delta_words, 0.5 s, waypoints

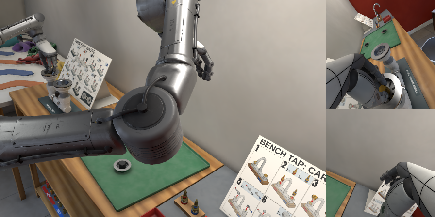R 80 354 770, 0 100 0, 88 0 47, 104, tips 9 -10 133, 25 112 135, 7 113 135, -11 113 131. L -566 650 1433, 1 100 0, -81 1 59, 11, tips 16 -36 134, 26 -63 135, 7 -63 135, -11 -47 60. Base. Camera 843, 3 51 86, 100 -5 0

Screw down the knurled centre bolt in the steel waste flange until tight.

R left 1 tipaway 0 L left 1 away 1 cw 4 close 11t499489497i499507498m500507497r500500500 B500500500
